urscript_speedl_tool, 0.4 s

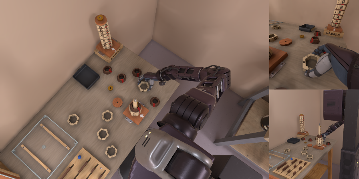R 53 1066 377, -35 82 -45, -79 0 61, 56, tips 13 4 105, 20 73 105, 5 74 105, -8 34 56, -18 33 50. Base. Camera 1083, 0 95 32, 100 0 0

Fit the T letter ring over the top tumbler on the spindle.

speedl(in_tool([0.016, 0.001, -0.020, 0.00, 0.00, 0.00]), a=5)
rq_move(133)
set_thumb([0.003, 0.037, -0.004])
set_index([-0.002, -0.012, 0.000])
set_middle([0.000, -0.020, -0.003])
set_ring([-0.001, 0.000, -0.008])
set_little([0.002, -0.001, -0.007])
set_base([0.000, 0.000, 0.000])
